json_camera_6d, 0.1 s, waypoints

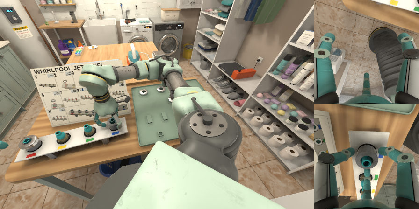R -206 81 571, 0 71 71, -17 70 -70, 61, tips 0 -38 146, 34 18 146, -32 20 146. L -439 153 262, 0 71 71, 51 -61 61, 142, tips 0 82 147, 71 -41 147, -71 -41 147. Base. Head -59 45. Camera 556, 0 -71 -71
{"right": {"position": [-0.206, 0.081, 0.571], "rotation": [0.986, 0.122, -0.116, -0.169, 0.698, -0.696], "gripper": 0.061, "thumb": [0.000, -0.038, 0.146], "index": [0.034, 0.018, 0.146], "middle": [-0.032, 0.020, 0.146]}, "left": {"position": [-0.439, 0.153, 0.262], "rotation": [-0.860, -0.363, 0.360, 0.511, -0.607, 0.608], "gripper": 0.142, "thumb": [0.000, 0.082, 0.147], "index": [0.071, -0.041, 0.147], "middle": [-0.071, -0.041, 0.147]}, "base": [0.000, 0.000, 0.000], "head": [-1.034, 0.785]}

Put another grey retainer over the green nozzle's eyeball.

{"right": {"position": [-0.196, 0.049, 0.553], "rotation": [0.986, 0.121, -0.117, -0.168, 0.698, -0.696], "gripper": 0.063, "thumb": [0.000, -0.039, 0.146], "index": [0.036, 0.019, 0.146], "middle": [-0.033, 0.021, 0.146]}, "left": {"position": [-0.439, 0.153, 0.262], "rotation": [-0.860, -0.364, 0.359, 0.511, -0.608, 0.608], "gripper": 0.142, "thumb": [0.000, 0.082, 0.147], "index": [0.071, -0.041, 0.147], "middle": [-0.071, -0.041, 0.147]}, "base": [0.000, 0.000, 0.000], "head": [-1.027, 0.785]}
